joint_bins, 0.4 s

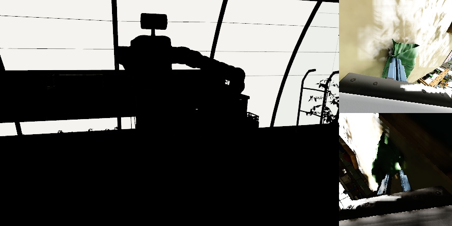R joints 87 0 -117 91 58 -94 52, 741 141 861, 48 -45 -75, -55 52 -66, 24. L joints 74 33 -95 71 115 -53 -156, 922 109 834, -1 -59 -81, 0 -81 59, 2. Torso joints 751. Base. Camera 2051 -315 1282, -95 22 -23, 22 97 1

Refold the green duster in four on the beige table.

121 120 122 116 123 121 135 48 128 128 128 128 128 128 128 0 128 128 128 128
